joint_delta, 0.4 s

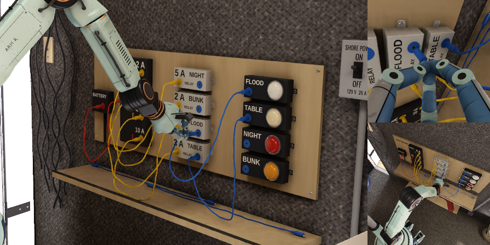R joints 4 24 115 136 32 50, 618 46 232, 79 31 -53, -60 20 -77, 0, tips 0 -4 147, 6 3 148, -5 4 149. Torso joints 246. Base. Camera -320 -1475 583, 52 84 -18, 85 -52 2

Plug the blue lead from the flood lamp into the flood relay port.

R498505489497495505572t500540462i454474437m547472434 B500500500
